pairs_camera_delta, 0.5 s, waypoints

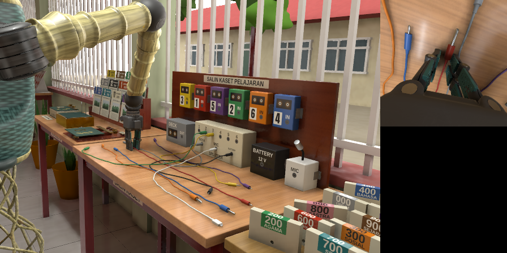R -275 93 1665, -4 98 19, 81 -8 58, 24. Base. Camera 425, 3 -98 -18

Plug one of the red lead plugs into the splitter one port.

position x=+0 y=+1 z=+0 rotation rx=+0.1 ry=+0.1 rz=+0.0 grip=-24 | base forward=+0 left=+0 turn_left=+0.0
